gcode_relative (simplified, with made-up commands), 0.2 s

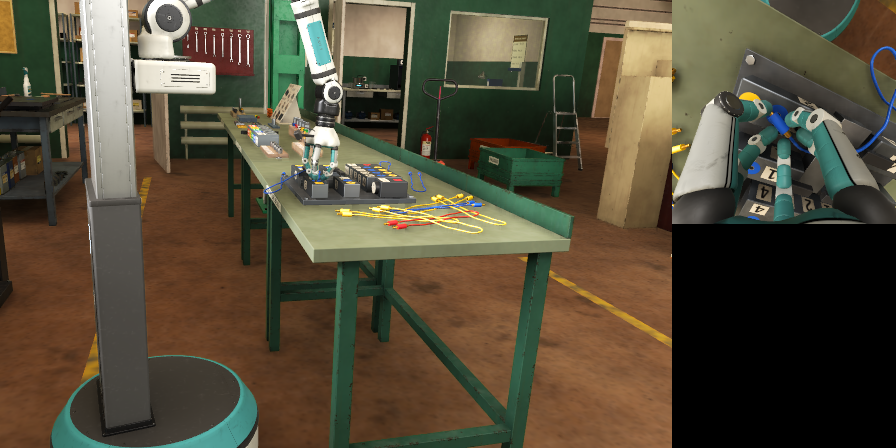R 502 -25 935, -10 -2 -99, 62 78 -8, 40, tips 0 -36 146, 15 -5 147, 14 20 146, -14 20 147, -15 -5 146. Base. Camera -197 -1622 1259, 42 87 -26, 91 -42 4

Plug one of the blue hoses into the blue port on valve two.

G91 G1 X0.0 Y0.0 Z0.0 A0.0 B0.0 C0.0 S39.8
M100 (thumb) 0.0 0.0 0.9
M100 (middle) -0.1 -1.4 0.9
